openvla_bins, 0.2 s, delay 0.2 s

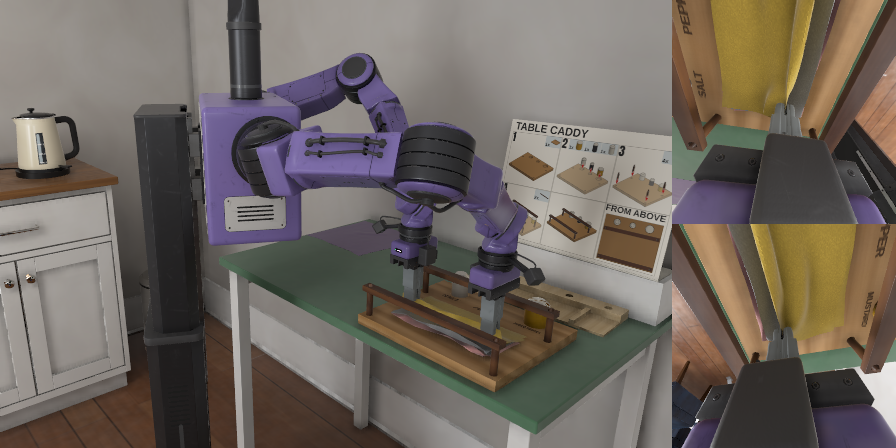R 291 192 1077, -1 95 30, 75 -19 63, 2. L 162 147 1216, -1 96 29, -75 19 -63, 2. Base. Camera 567, 1 -96 -29

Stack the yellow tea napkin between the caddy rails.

125 131 126 128 128 128 8 125 131 126 128 128 128 9 128 128 128
